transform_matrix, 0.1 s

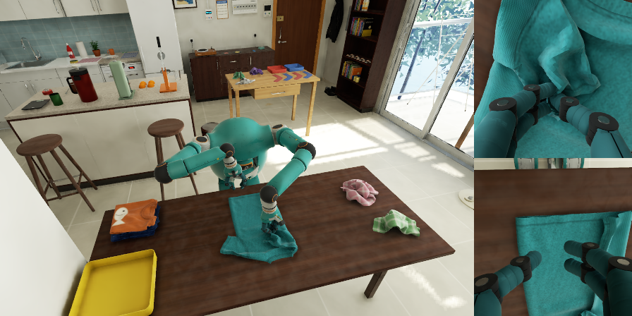R 337 -76 110, 0 17 -99, 0 99 17, 25, tips 0 -22 146, 12 20 146, -12 20 146. L 591 24 38, -1 7 -100, 41 -91 -7, 0, tips 0 5 147, 12 -5 148, -12 -7 148. Base. Camera 1273 -232 959, -81 14 -58, 20 98 -5
right matrix: -1.000 0.000 0.000 0.337 0.000 0.986 0.169 -0.076 0.000 0.169 -0.986 0.110; gripper: 0.025; thumb: 0.000 -0.022 0.146; index: 0.012 0.020 0.146; middle: -0.012 0.020 0.146
left matrix: 0.911 0.412 -0.008 0.591 0.412 -0.908 0.073 0.024 0.023 -0.070 -0.997 0.038; gripper: 0.000; thumb: 0.000 0.005 0.147; index: 0.012 -0.005 0.148; middle: -0.012 -0.007 0.148
base: 0.000 0.000 0.000

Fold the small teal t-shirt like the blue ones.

right index: 0.012 0.021 0.147; middle: -0.012 0.021 0.147
left matrix: 0.911 0.412 -0.008 0.592 0.412 -0.908 0.073 0.023 0.023 -0.070 -0.997 0.038; thumb: 0.000 -0.007 0.142; index: 0.012 0.005 0.143; middle: -0.012 0.002 0.144
